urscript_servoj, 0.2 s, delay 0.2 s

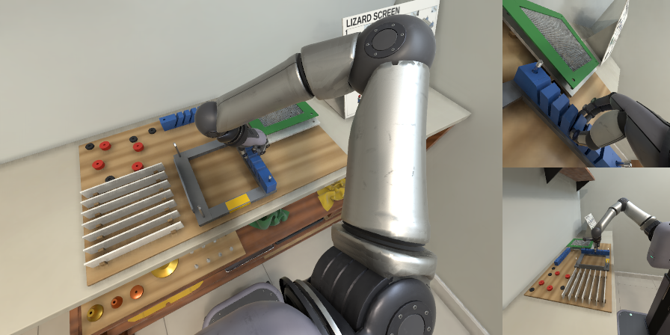R joints 132 32 37 112 -83 -86 152, 447 -203 939, 1 1 -100, -1 -100 -1, 23, tips 13 21 105, 20 57 105, 5 57 105, -9 37 47. Torso joints 753. Base. Head -27 56. Camera 115 -34 1414, 51 -25 -83, -45 -89 0
servoj([2.3010, 0.5602, 0.6383, 1.9561, -1.4496, -1.5074, 2.6519])
rq_move(181)
set_thumb([0.013, 0.021, 0.105])
set_index([0.020, 0.057, 0.105])
set_middle([0.005, 0.057, 0.105])
set_ring([-0.009, 0.037, 0.047])
set_torso([0.753])
set_base([0.000, 0.000, 0.0000])
set_head([-0.4636, 0.9697])

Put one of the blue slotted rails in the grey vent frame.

servoj([2.2991, 0.5597, 0.6390, 1.9554, -1.4490, -1.5067, 2.6526])
rq_move(170)
set_thumb([0.013, 0.019, 0.105])
set_index([0.020, 0.059, 0.105])
set_middle([0.005, 0.059, 0.105])
set_base([0.000, 0.000, 0.0001])
